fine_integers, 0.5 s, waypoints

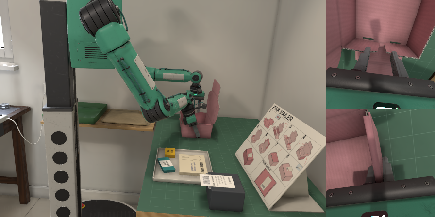R 560 90 21, 41 -8 -91, -18 -98 0, 9. L 593 316 87, 0 0 -100, -98 19 0, 44. Base. Camera 134 -1263 577, 16 94 -29, 99 -15 5
55976,9005,2066,30188,-2802,6671,946,59302,31638,8693,-19982,24222,-77,4367,0,0,0

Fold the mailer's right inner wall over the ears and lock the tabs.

55709,8989,501,29956,-2801,7141,832,59381,31726,8598,-20001,24237,-54,4372,0,13,3
